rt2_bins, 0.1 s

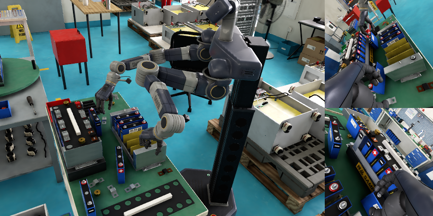R 613 65 162, 2 5 -100, 51 86 5, 36, tips 15 21 125, 23 72 126, 7 72 125, -10 41 66, -21 39 60. L 333 409 218, 0 0 -100, -71 71 0, 40, tips 15 -19 124, 24 -74 126, 6 -74 125, -10 -40 66, -21 -39 59. Base. Camera 290 1222 962, 1 -83 -55, -100 -5 6

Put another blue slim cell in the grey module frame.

0 143 123 125 127 128 104 160 128 128 128 128 128 128 128 128 128 128 128 128 128 128 128 128 128 128 128 128 128 148 128 128 128 128 128 128 128 128 128 128 128 128 128 128 128 128 128 128
